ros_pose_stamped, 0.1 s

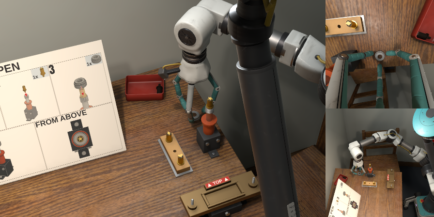R 742 -195 30, 0 0 -100, 71 -70 0, 43, tips 0 -28 200, 24 14 199, -24 14 199. Base. Camera -86 353 1134, 59 -32 -74, -51 -86 -4
pose: {position: {x: 0.7417, y: -0.1946, z: 0.0297}, orientation: {x: 0.923, y: 0.385, z: -0.002, w: 0.000}}
gripper: {position: 0.0432}
thumb: {thumb_x: 0.0000, thumb_y: -0.0280, thumb_z: 0.1996}
index: {index_x: 0.0242, index_y: 0.0142, index_z: 0.1993}
middle: {middle_x: -0.0243, middle_y: 0.0139, middle_z: 0.1992}
base: {forward: 0.0000, left: 0.0000, turn_left: 0.000}

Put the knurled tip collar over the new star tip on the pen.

pose: {position: {x: 0.7408, y: -0.1947, z: 0.0172}, orientation: {x: 0.923, y: 0.385, z: -0.002, w: -0.001}}
gripper: {position: 0.0435}
thumb: {thumb_x: 0.0000, thumb_y: -0.0272, thumb_z: 0.1995}
index: {index_x: 0.0239, index_y: 0.0141, index_z: 0.1993}
middle: {middle_x: -0.0244, middle_y: 0.0146, middle_z: 0.1991}
base: {forward: 0.0000, left: -0.0001, turn_left: 0.000}
